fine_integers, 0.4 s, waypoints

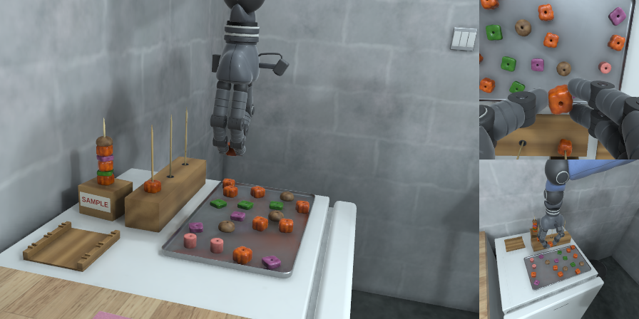R 709 -135 181, 0 0 -100, 19 98 0, 20, tips 0 -22 177, 15 18 178, -15 23 178. Base. Camera 625 708 419, 8 -95 -31, -99 -11 6
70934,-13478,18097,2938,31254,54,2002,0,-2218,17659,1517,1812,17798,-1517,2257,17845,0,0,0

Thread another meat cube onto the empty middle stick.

82568,-20581,23525,3366,31211,-98,527,0,-1401,17372,1517,1288,17616,-1517,1469,17632,0,3,-2
